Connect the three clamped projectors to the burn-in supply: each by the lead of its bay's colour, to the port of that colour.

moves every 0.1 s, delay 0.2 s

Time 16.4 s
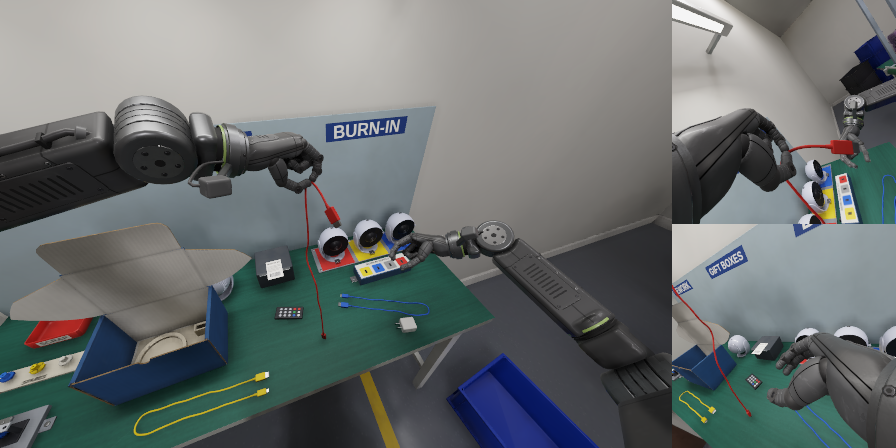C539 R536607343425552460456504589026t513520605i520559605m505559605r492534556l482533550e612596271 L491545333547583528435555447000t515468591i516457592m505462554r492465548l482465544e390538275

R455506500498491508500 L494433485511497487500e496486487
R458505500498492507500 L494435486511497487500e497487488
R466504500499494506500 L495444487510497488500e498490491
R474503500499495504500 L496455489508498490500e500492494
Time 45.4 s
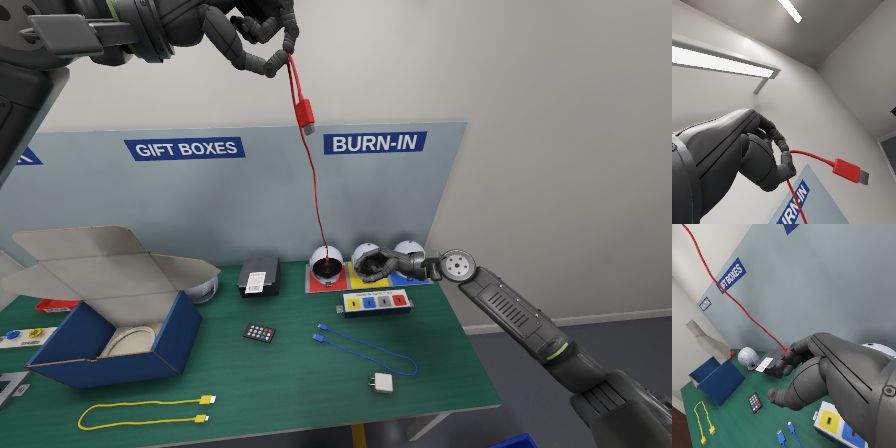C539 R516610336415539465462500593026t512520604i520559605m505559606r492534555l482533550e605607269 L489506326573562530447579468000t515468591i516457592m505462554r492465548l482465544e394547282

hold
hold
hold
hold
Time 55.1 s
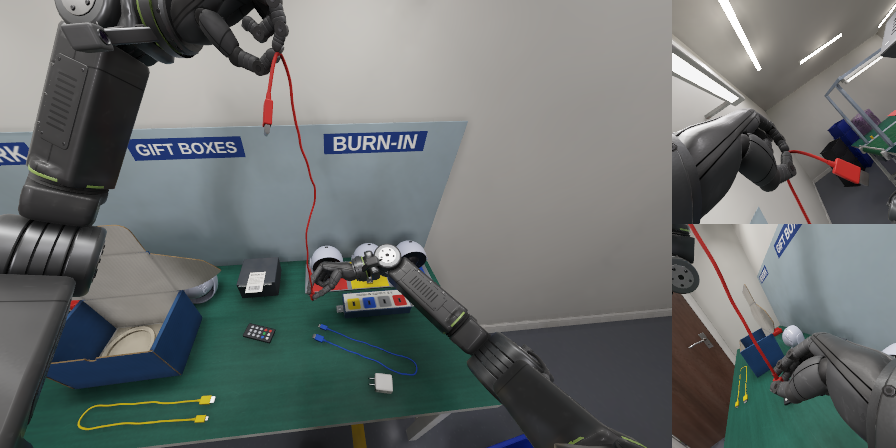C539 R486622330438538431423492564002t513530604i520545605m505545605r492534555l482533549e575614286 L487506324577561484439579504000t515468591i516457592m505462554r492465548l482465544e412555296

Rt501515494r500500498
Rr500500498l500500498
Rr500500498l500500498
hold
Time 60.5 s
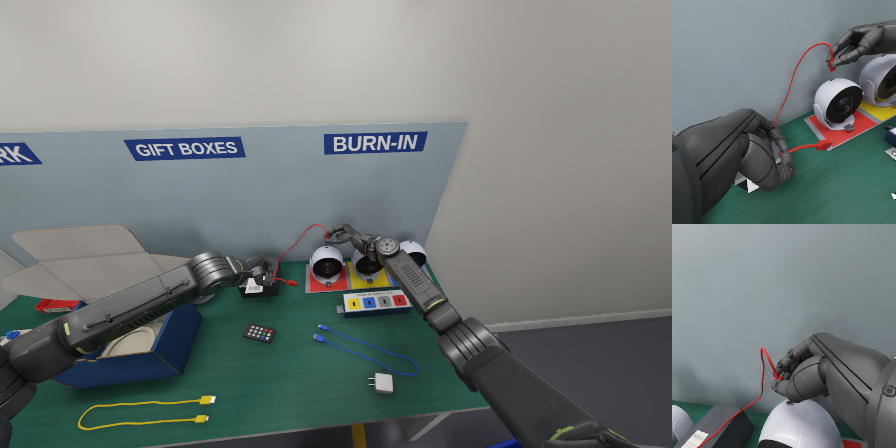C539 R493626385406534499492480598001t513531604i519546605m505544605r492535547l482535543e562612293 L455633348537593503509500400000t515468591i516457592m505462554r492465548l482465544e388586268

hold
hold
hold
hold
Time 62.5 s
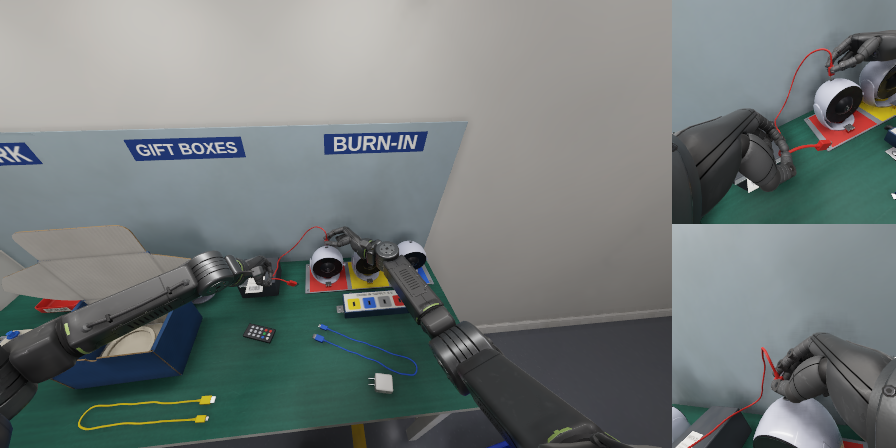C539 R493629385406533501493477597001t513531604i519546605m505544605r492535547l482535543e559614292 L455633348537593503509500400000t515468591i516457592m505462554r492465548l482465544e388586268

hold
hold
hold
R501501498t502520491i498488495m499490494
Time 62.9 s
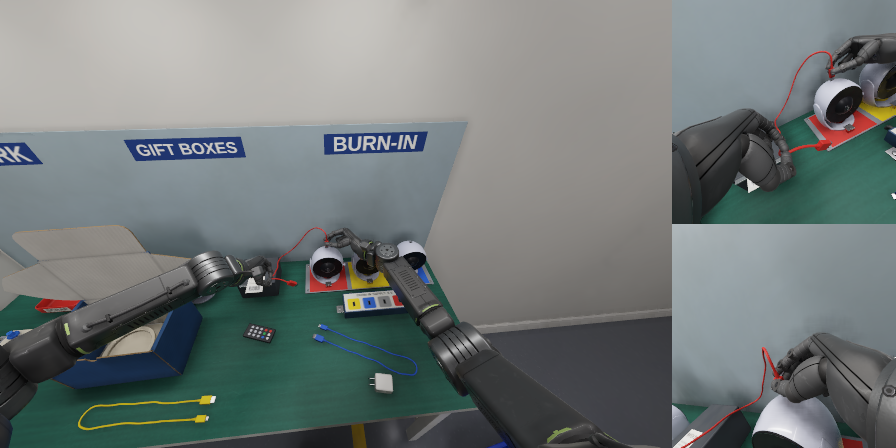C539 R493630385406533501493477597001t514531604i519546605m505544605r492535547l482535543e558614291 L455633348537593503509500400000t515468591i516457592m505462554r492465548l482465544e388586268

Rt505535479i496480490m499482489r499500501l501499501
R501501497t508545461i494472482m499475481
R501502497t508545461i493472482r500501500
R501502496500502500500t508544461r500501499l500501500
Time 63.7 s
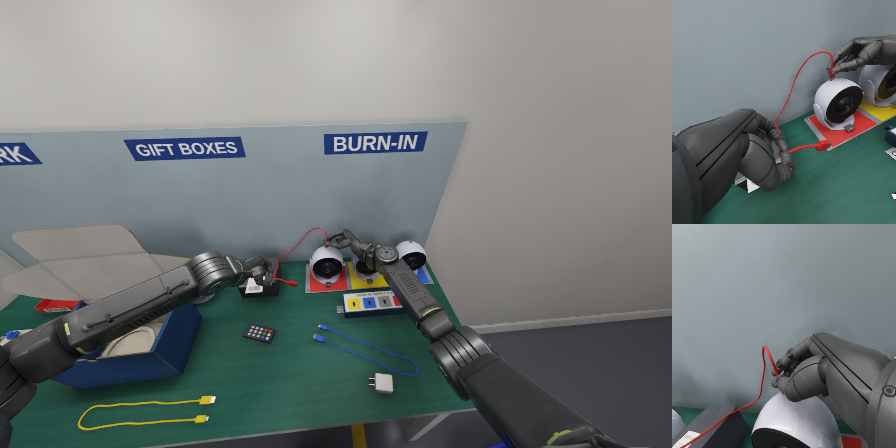C539 R493631384406533505497477597000t515534603i521546605m505544605r492536547l482535543e559615290 L455633348537593503509500400000t515468591i516457592m505462554r492465548l482465544e388586268

R500507494499506500500t507544461i491470481m497472479
R500507495499505500500
R500508495499504499500
hold
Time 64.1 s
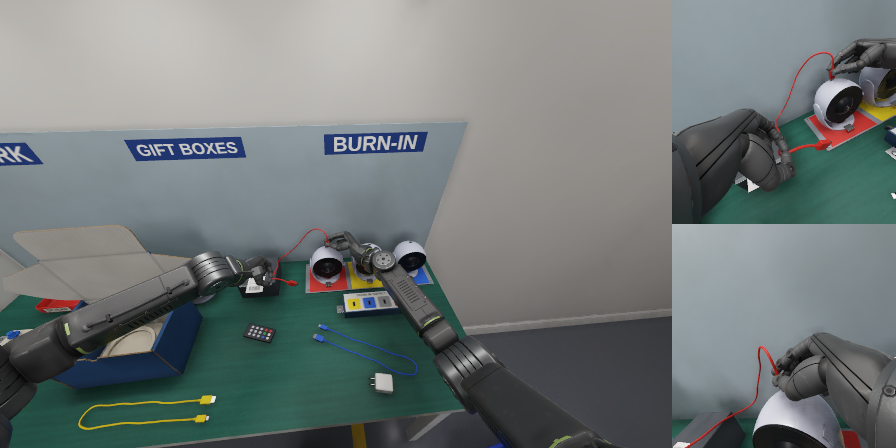C539 R493632384406532513505476597000t515536602i521547606m505546606r491536547l482535543e561618287 L455633348537593504509500400000t515468591i516457592m505462554r492465548l482465544e388586268

hold
Rm496469477
hold
hold
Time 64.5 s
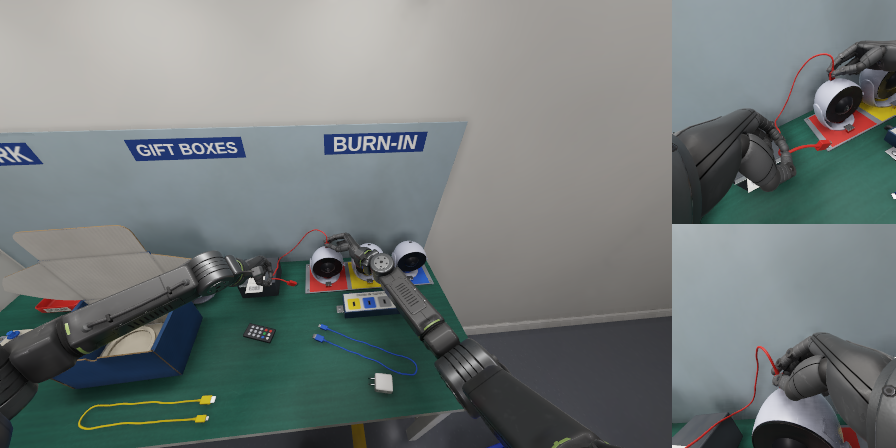C539 R493632384407532516508476597000t515536602i522547606m506547607r491536547l482535543e561619286 L455633348537593503509500400000t515468591i516457592m505462554r492465548l482465544e388586268

R501505498499499500500
R501506499499497500500
R500506499499496500500
R500507499499496500500
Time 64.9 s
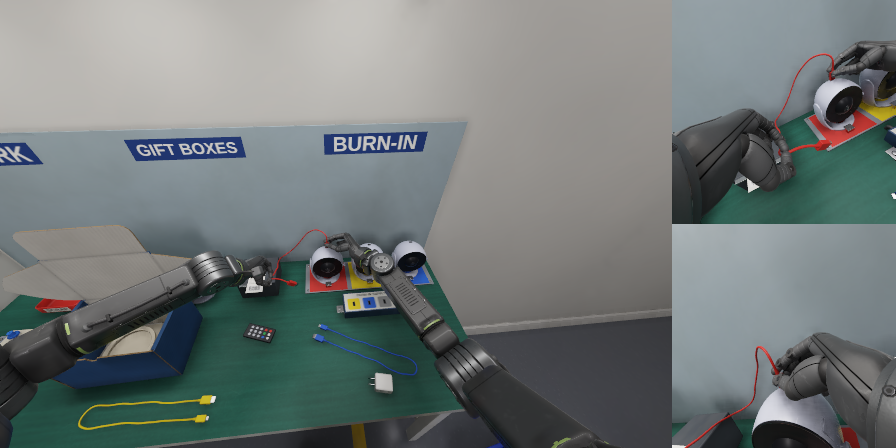C539 R493632384407532516508476597000t515536602i522547606m506547607r491536547l482535543e561619286 L455633348537593503509500400000t515468591i516457592m505462554r492465548l482465544e388586268

hold
hold
hold
hold
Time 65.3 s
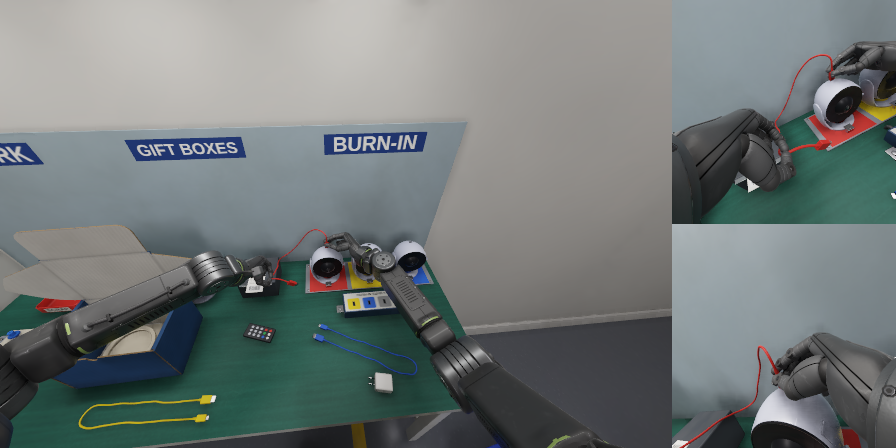C539 R493632384406532512504476597000t516536602i522548606m506546607r491536547l482535543e559618287 L455633349537593504509500400000t515468591i516457592m505462554r492465548l482465544e388586269

R501503498t505539469i490471484m496472480l500500499
R501501498t503535476i492474487m497475484r500500499
R501498499t502529483i493478490m497478487
R501496498t501524488i494481492m498482490
R501496498t500522490i495483493m498483491
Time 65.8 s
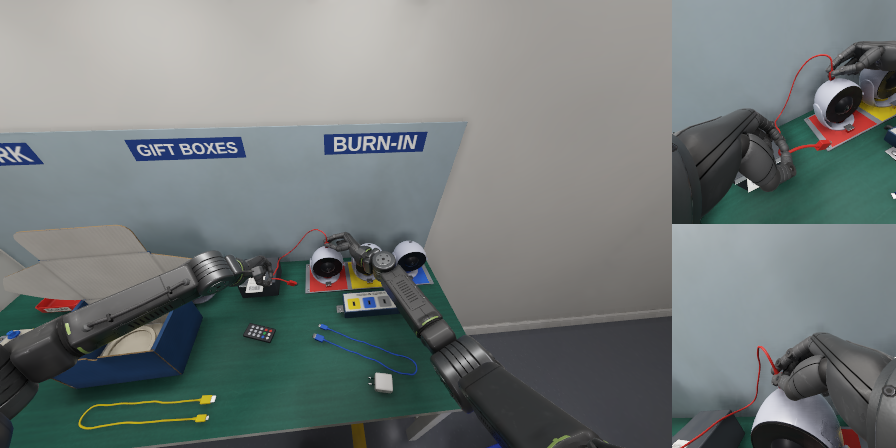C539 R493632384406532512504477597000t516536603i522547607m506546607r491536547l482535543e560618287 L455633349537593503509500400000t515468591i516457592m505462554r492465548l482465544e388586269

Rt501521491i496484494m498485492e504498503
Rt501520491i497485494
Rt501519492m498486493
Ri496487495
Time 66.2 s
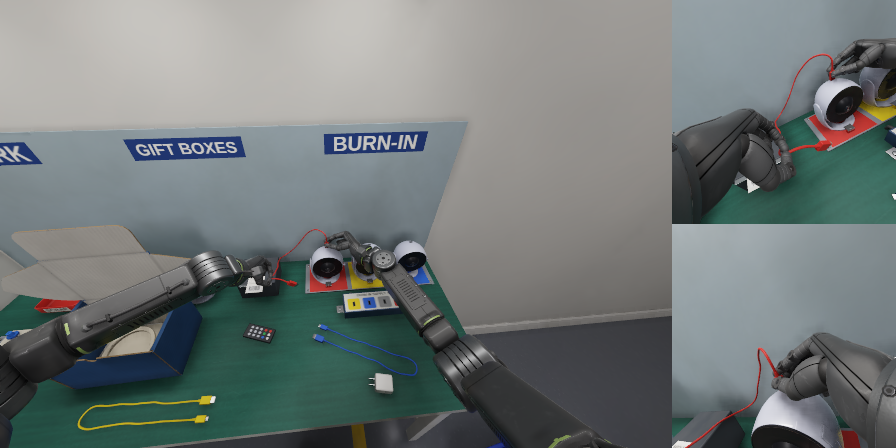C540 R493631384406533512504477597000t514533604i519546607m506545607r492536546l481535542e561617287 L455633348537593503509500400000t515468591i516457592m505462554r492465548l482465544e388586268

Rt501519492i499487495m497487493
hold
Rm497487493
Rt502519493i496489496
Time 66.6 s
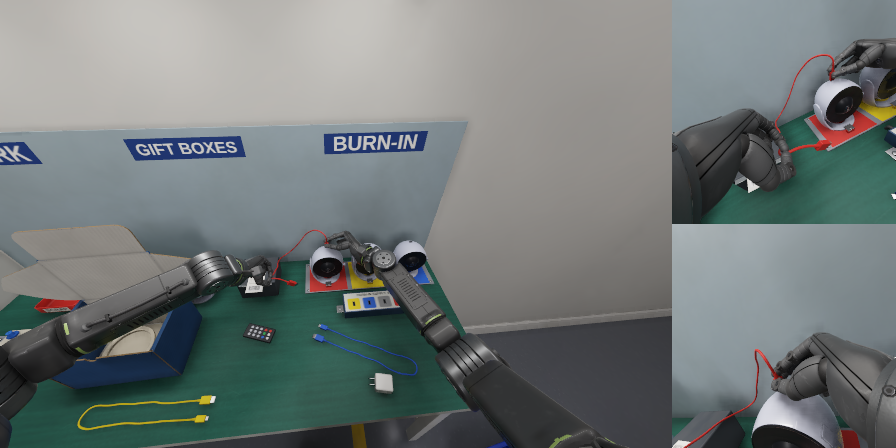C540 R493631384406532511504477597000t513532605i522544606m507545607r492536546l481535542e562617287 L455632348537593503509500400000t515468591i516457592m505462554r492465548l482465544e388586268

Rt501513495i497494497m503492495r500499501l500500501
Rt500499499i499505500m503504498r500498505l501498505
Rt500489500i500514500m502512499l501497507
Rt500487500i501515499m501514499r500499507l501498506
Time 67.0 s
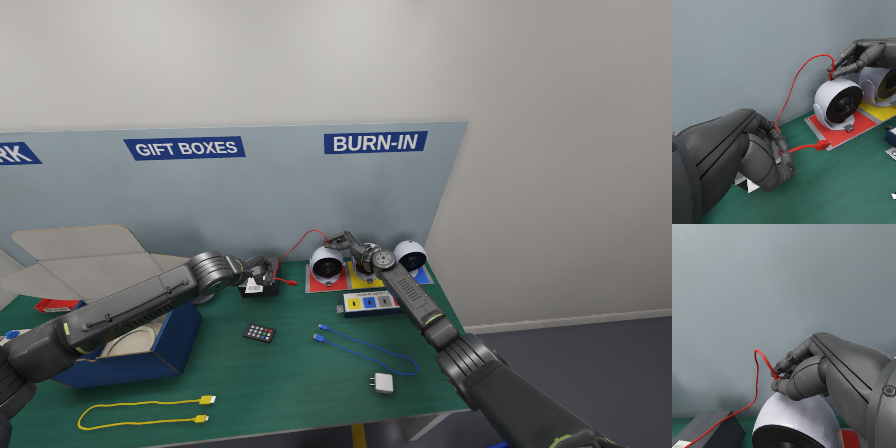C539 R493631384406532511504477597001t513531605i521545606m503545607r492536547l481535542e562617287 L455632348537593503509500400000t515468591i516457592m505462554r492465548l482465544e388586268

Rt500487500i500512498m501512499
Rt500494500i499505499m501506500r500500504
Ri499501500l500500501
Rr500500501
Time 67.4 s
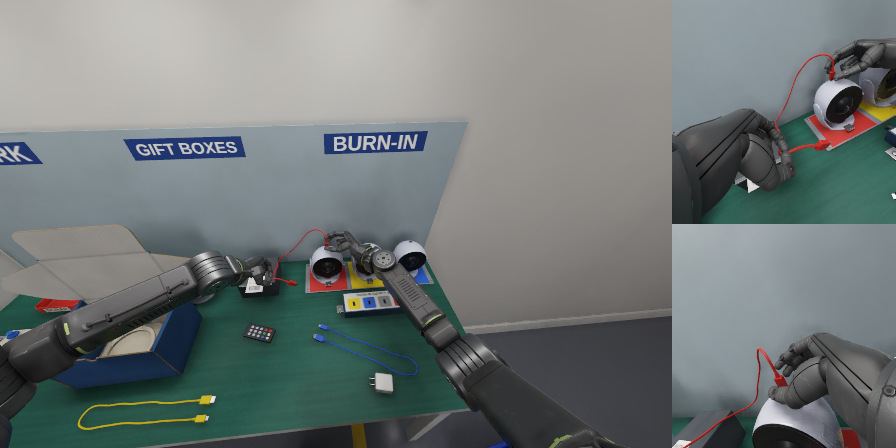C539 R493631384406532511504477597025t513521604i521559605m505558605r492534554l482533549e562617287 L455632348537593503509500400000t515468591i516457592m505462554r492465548l482465544e388586268

Rt500501500m500499500
hold
hold
R501498499
R509497498 L504499499500501500500
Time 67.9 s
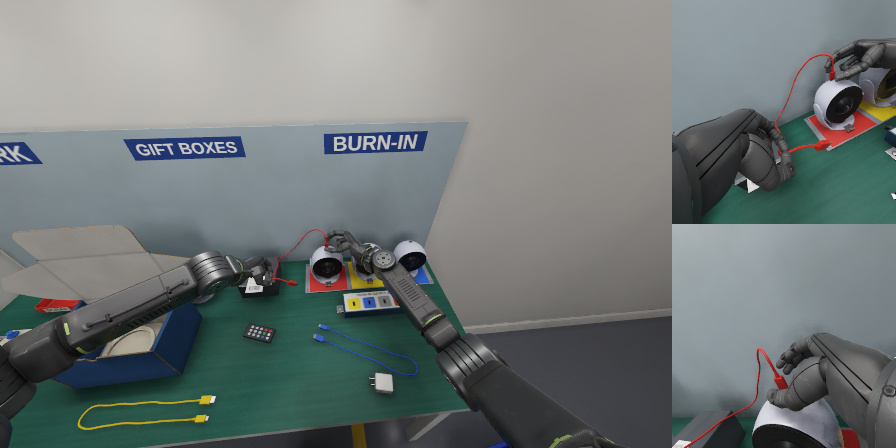C539 R493631384406532511504477597028t513519604i520560605m505560605r492534556l482533550e562617287 L455632348537593503509500400000t515468591i516457592m505462554r492465548l482465544e388586268

R519494496 L508498499500503500500
R528485495 L512496499500504500500
R532475494500499499500 L516495498500505500500
R530463492500496497500 L519495498500506500500
R526454489499493494500 L521494498500507500500
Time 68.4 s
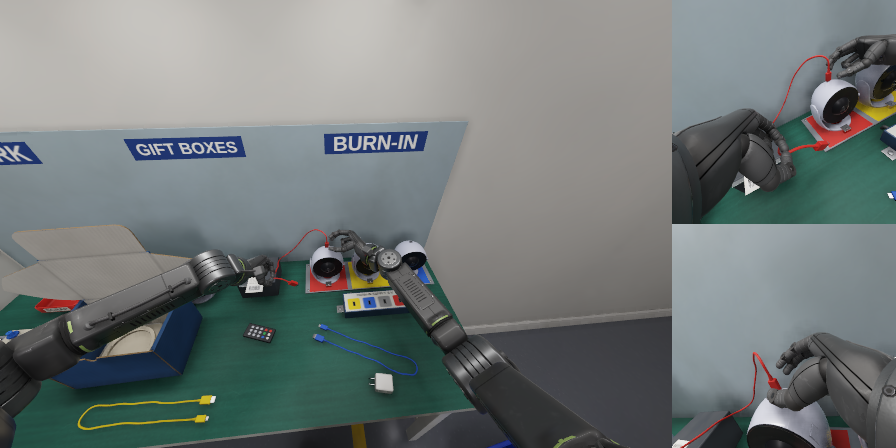C539 R498629383406533512504477597027t513519604i520560605m505560605r492534556l482533550e566617286 L457632348537593502506500400000t515468591i516457592m505462554r492465548l482465544e389586269

R519449485498488491500 L523494499500508500500
R513448482497485487500 L524494499500508500500
R509449480496482485500 L525494499500509500500
R508451479496482484500e522459520 L525493498500509500500
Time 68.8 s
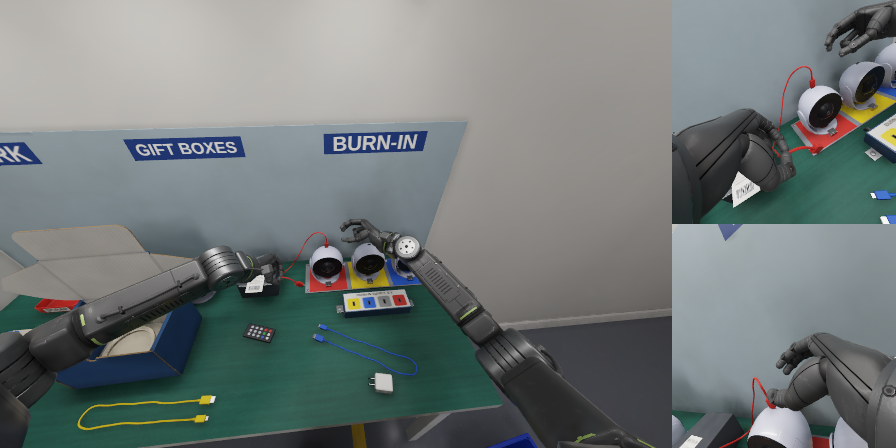C539 R507616380408538505496478597027t513519604i520560605m505560605r492534556l482533550e580611288 L463630348537593499499500400000t515468591i516457592m505462554r492465548l482465544e391586272

R508452478496483483500 L525493498500509500500
R509454476496485481500 L525493498500508500500
R509459474496490479500 L526493498500508500500e512497514
R509465472496494477500 L525493498501508500500
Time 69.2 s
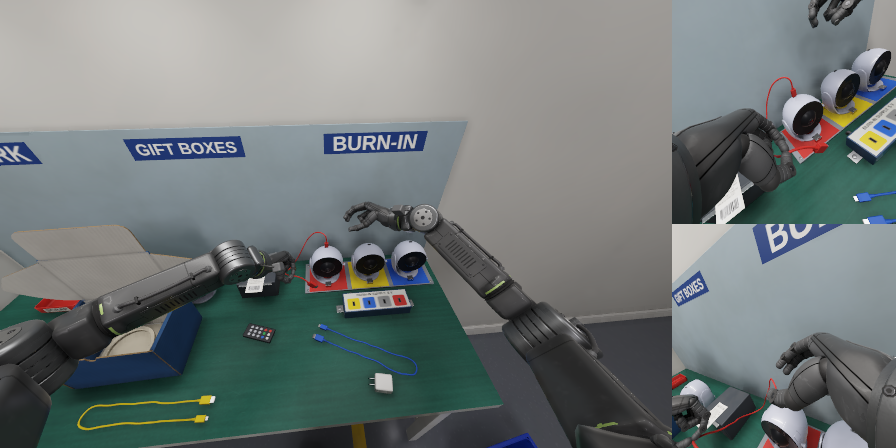C539 R510600373417554486474485595027t513519604i520560605m505560605r492534556l482533550e589597293 L472628348537593495488500401000t515468591i516457592m505462554r492465548l482465544e395587277

R509475472496500476500 L525493498500509499500
R508483473497505477500 L525493498500509499500
R508493474499509478500 L525493498500509500500
R508500474500512480500e513477498 L525494498500508500500
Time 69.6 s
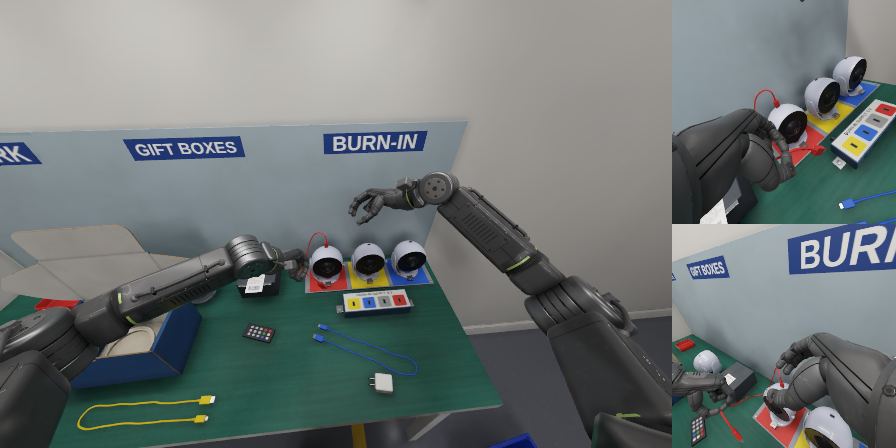C539 R514589364435572477464498593027t513519604i520560605m505560605r492534556l482533550e595585297 L480626347536593492479500402000t515468591i516457592m505462554r492465548l482465544e399586281

R508509473501515482500e514481495 L525493498501508500500
R508516472502518484500e515482493 L525493498501508500500
R508525472504520488500e515488490 L525493498500509500500
R509532473505521491500e514492489 L525494498500509500500
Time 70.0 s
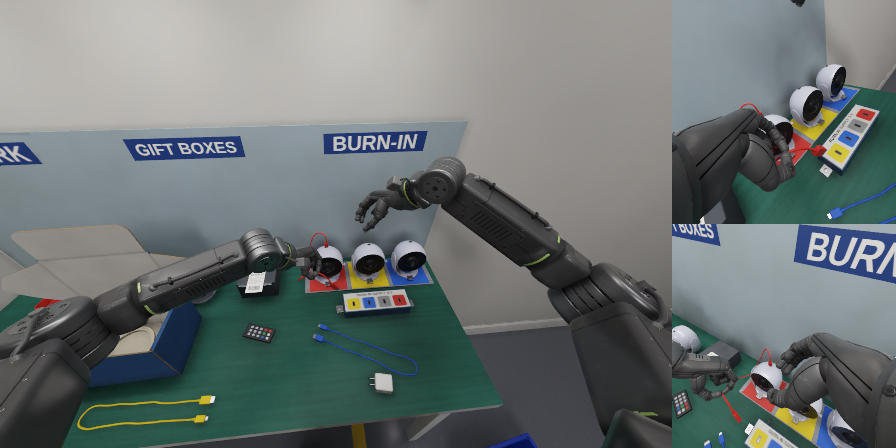C539 R517589356452586484478506597027t513519604i520560605m505560605r492534556l482533550e600577296 L489624347535593488469500405000t515468591i516457592m505462554r492465548l482465544e404586286

R509538474507522494500e512499489 L524494498500508499500
R508542474508522496500e510505490 L522494498500507499500
R507544474508522498500e504510493 L519494498500506500500
R507544475509522499500e500512496 L516495499500506500500
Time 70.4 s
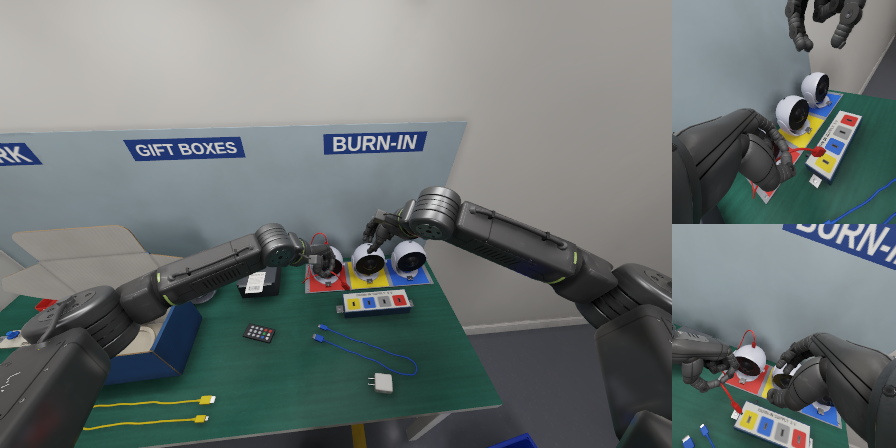C539 R521599347461592500503501600027t513519604i520560605m505560605r492534556l482533550e605574292 L498623347534593484459500409000t515468591i516457592m505462554r492465548l482465544e410585290

R505538478508519500500e498508500 L513496499501505500500
R504531482507515500500e494489509 L510497499
R503519489504510500500e495481511 L506498498500502500500
R502509494e495484509
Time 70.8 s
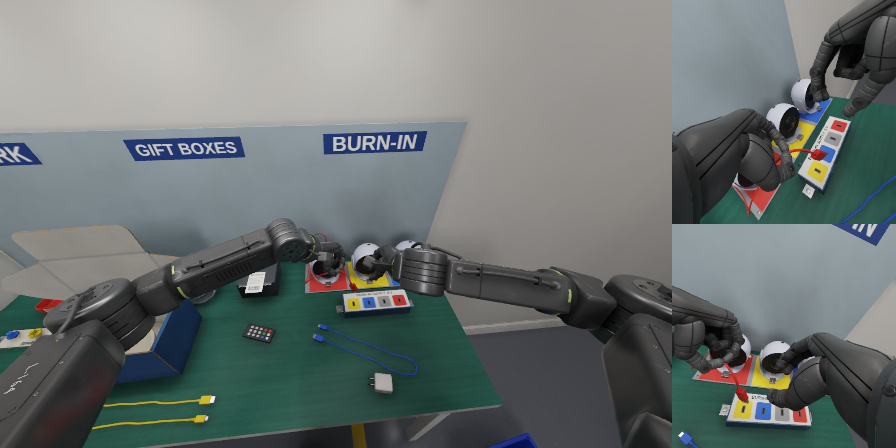C539 R524614340465592519528491596027t513519604i520560605m505560605r492534556l482533550e606577290 L503621347533593482453500412000t515468591i516457592m505462554r492465548l482465544e414584293

L500499499
hold
hold
hold
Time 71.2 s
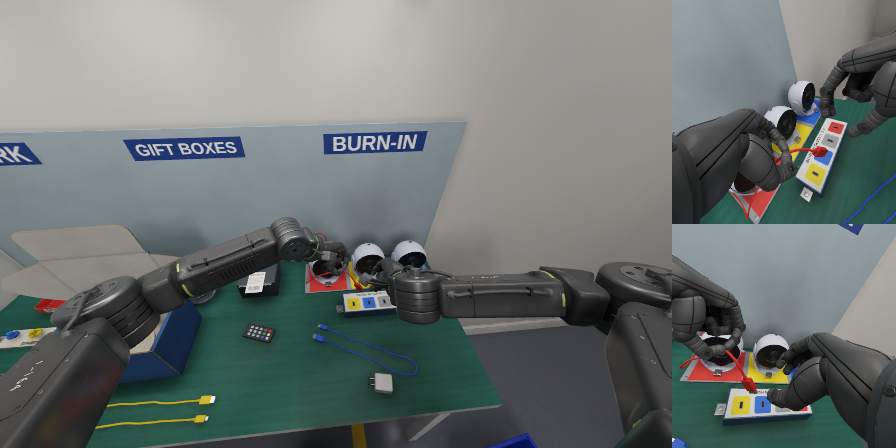C539 R525619338466591525536487592027t513519604i520560605m505560605r492534556l482533550e605573293 L505621346532593481451500413000t515468591i516457592m505462554r492465548l482465544e415584294

hold
hold
R498500499 L499500499
hold
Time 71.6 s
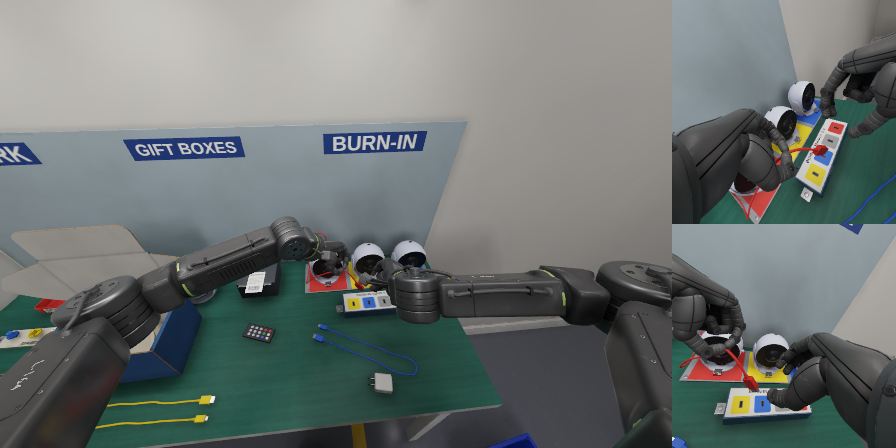C539 R525619338467591525536488592027t513519604i520560605m505560605r492534556l482533550e605572293 L505620347532593481451500413000t515468591i516457592m505462554r492465548l482465544e415584294

hold
hold
R493506503499498504500t500502500i500498500m500498500
R488513507498496508500t500504499m500498499
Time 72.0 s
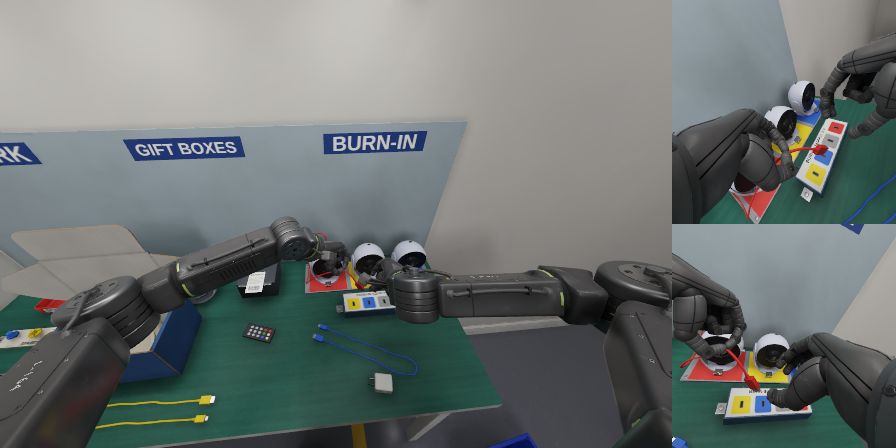C539 R524619338467591525536488592027t513519604i520560605m505560605r492534556l482533550e605572293 L505621347532593481451500413000t515468591i516457592m505462554r492465548l482465544e415584294

R484517509497495510500t500502500m500498500
R483517510497495510500t500505499i500498499m500497499r500500499 L499499499
R483515508498497507500t500499500i500499500m500500501r500499500e491507506
R484513506r500499500
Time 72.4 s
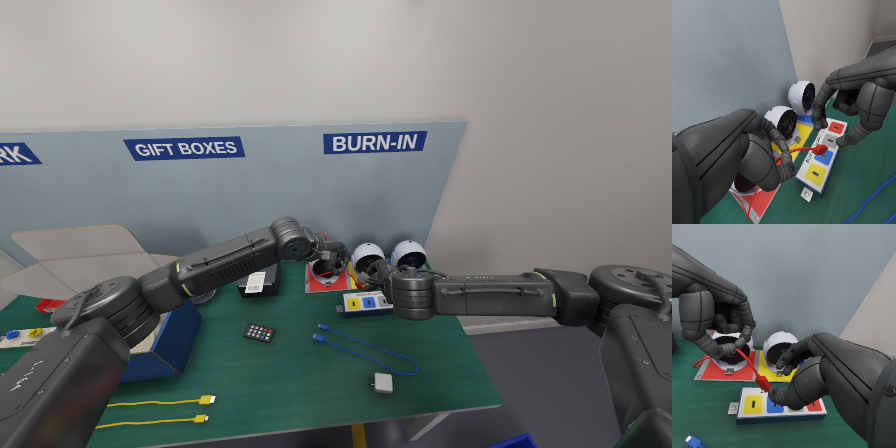C539 R520623340458588521533493594023t513522604i520558605m505558605r492534556l482533550e604575293 L505621347532593481451500413000t515468591i516457592m505462554r492465548l482465544e415584294

R489508503t500498501i500501501r500500501
Rr500501500
hold
hold
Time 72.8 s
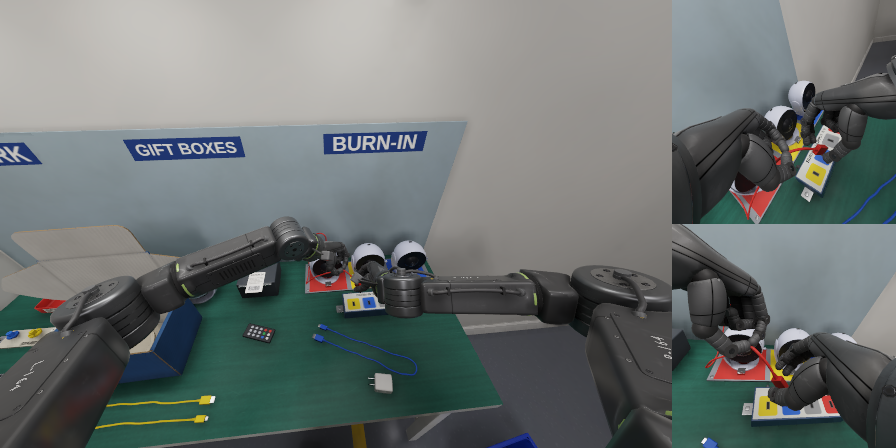C539 R515628342454587519531496595023t513521604i520558605m505558606r492533556l482533550e601577295 L505621347532593481451500413000t515468591i516457592m505462554r492465548l482465544e415584293

hold
Rt500506500i500494500m500494500
hold
Ri500493500m500494500
Rt500505499i500493499m500493499
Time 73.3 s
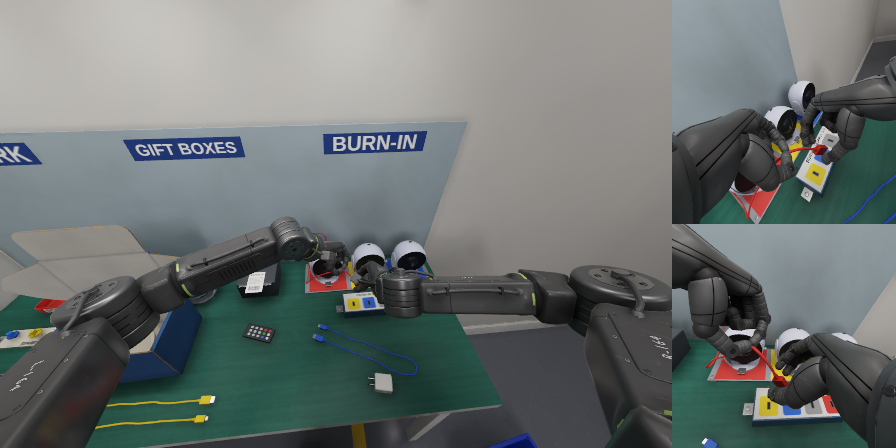C539 R515628342454587519532496595022t513522605i520557606m505557606r492534555l482533550e601577295 L505621347532593481451500413000t515468591i516457592m505462554r492465548l482465544e415584293

Rt500505500i500493500m500494500
Ri500494500m500494500
Rt500504500i500494500m500494500
Rt500503499i499498499m500497499
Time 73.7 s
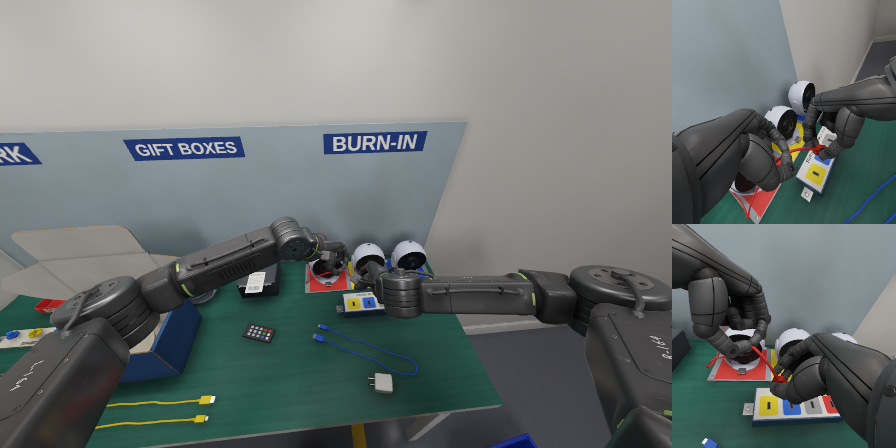C539 R515628342454587519532496595006t513529604i520548605m506548606r492534555l482533550e601577295 L505621347532593481451500413000t515468591i516457592m505462554r492465548l482465544e415584293

Rt501510496i499496498m499496497r500500498l500500499
Rt502517493i498494496m499494495l501500498
Rt502517493m499493495r500500497
Ri498491497m499491496l501500498
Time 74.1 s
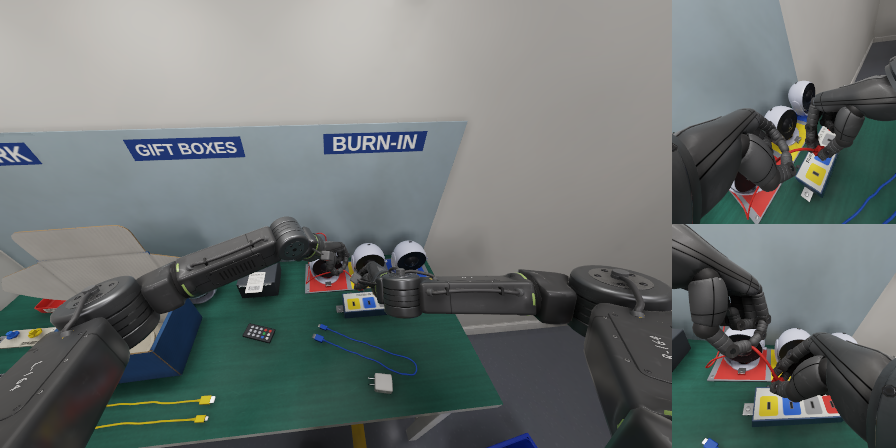C539 R515628342454587519532496595003t513529605i520545606m506546606r492534555l482533550e601577295 L505621347532593481451500413000t515468591i516457592m505462554r492465548l482465544e415584293

Rr500500498l500500498
Ri498491497r500500498l500500498
Rr500500498l500500498
hold
